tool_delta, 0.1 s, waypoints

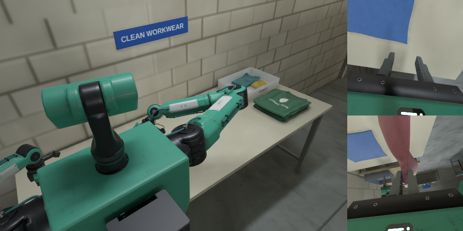R -231 732 765, -56 68 -48, 61 -6 -79, 12. L -628 841 659, 1 100 -1, 57 -1 -82, 46. Base. Camera 1025, -3 58 81, 100 5 0

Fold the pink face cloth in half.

R534466498499501501497 L501500500500500499500 B500500500
